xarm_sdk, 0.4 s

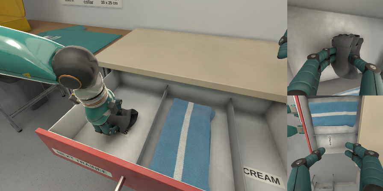R 454 -129 946, 0 1 -100, 100 -1 0, 51, tips 0 -34 146, 12 34 147, -12 33 147. L 408 209 696, 26 0 -97, 97 -1 26, 25, tips 0 39 145, 12 -4 147, -12 -3 147. Base. Head 20 40. Camera 187 29 1039, 72 26 -64, 34 -94 0
right.set_servo_cartesian([454.2, -129.4, 946.2, 179.9, -0.6, 89.6])
right.set_gripper_position(341)
right.move_thumb(0.0, -34.4, 145.7)
right.move_index(11.5, 33.6, 146.6)
right.move_middle(-11.5, 33.0, 146.5)
left.set_servo_cartesian([408.2, 209.3, 695.9, 165.1, -0.3, 89.5])
left.set_gripper_position(170)
left.move_thumb(0.0, 38.6, 145.4)
left.move_index(11.5, -4.2, 147.1)
left.move_middle(-11.5, -3.3, 147.4)
base.move(0.0, 0.0, 0.0)
head.move(20.1, 40.0)

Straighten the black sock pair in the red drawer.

right.set_servo_cartesian([454.9, -129.4, 946.0, 179.9, -0.6, 89.6])
right.set_gripper_position(343)
right.move_thumb(0.0, -34.3, 145.7)
right.move_index(11.5, 33.6, 146.5)
right.move_middle(-11.5, 33.4, 147.2)
left.set_servo_cartesian([407.8, 209.7, 693.2, 165.7, -0.3, 89.6])
left.set_gripper_position(24)
left.move_thumb(0.0, 23.2, 143.4)
left.move_index(11.5, 3.9, 142.5)
left.move_middle(-11.5, 7.2, 142.2)
base.move(0.1, 0.0, 0.0)
